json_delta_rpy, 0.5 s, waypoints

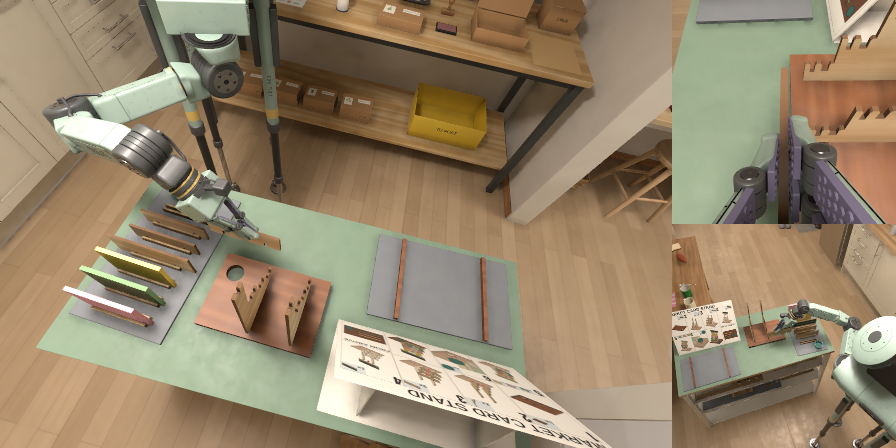R 721 66 150, 27 61 -74, 91 -42 -1, 5. Base. Camera 1077 134 762, -49 17 -85, 16 98 10

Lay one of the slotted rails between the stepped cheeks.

{"arm": {"position": {"x": 80.1, "y": 84.3, "z": -22.2}, "rotation": {"roll": 0.0, "pitch": -0.4, "yaw": 0.4}, "grip": 0.00}, "base": {"forward": -0.1, "left": 0.0, "turn_left": 0.0}}
